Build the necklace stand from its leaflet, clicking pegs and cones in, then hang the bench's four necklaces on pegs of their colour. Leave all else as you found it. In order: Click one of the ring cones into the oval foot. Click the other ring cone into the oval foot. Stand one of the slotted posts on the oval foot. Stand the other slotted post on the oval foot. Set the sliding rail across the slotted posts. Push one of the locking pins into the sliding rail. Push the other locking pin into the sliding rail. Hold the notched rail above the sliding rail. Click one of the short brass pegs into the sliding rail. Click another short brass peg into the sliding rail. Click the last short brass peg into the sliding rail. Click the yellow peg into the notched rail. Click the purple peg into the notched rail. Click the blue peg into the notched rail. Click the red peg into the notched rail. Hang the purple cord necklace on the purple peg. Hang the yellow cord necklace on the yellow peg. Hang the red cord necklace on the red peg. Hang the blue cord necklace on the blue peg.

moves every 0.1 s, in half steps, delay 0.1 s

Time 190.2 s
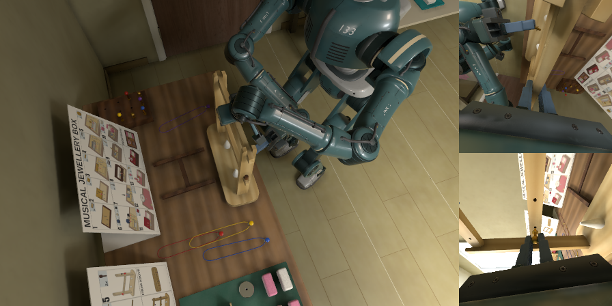C564 R511734357423500436486598517013e502700436 L499697371485590541405498469013e574679337

R488502496
R492502497
hold
hold
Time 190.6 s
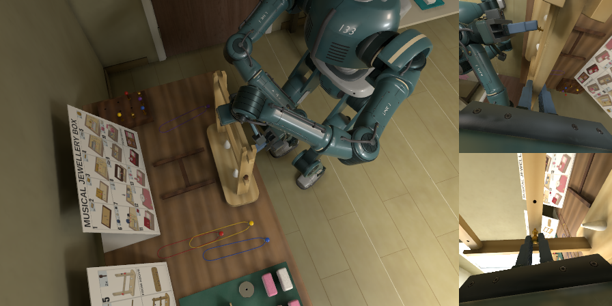C564 R510734356423500436486598516013e501700437 L499697371485590541405498469013e574679337

hold
R488500498 L502532499
R486500497
R481500495 L504532500
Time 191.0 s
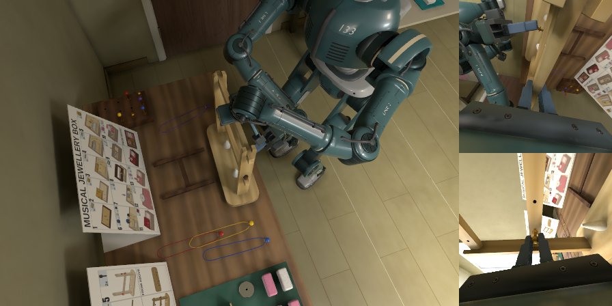C564 R510734356423500436486598517013e501700437 L499697371485590541405498469013e574679337

R476500492
R467498494 L506534500
R457496495 L507534502
R454498499
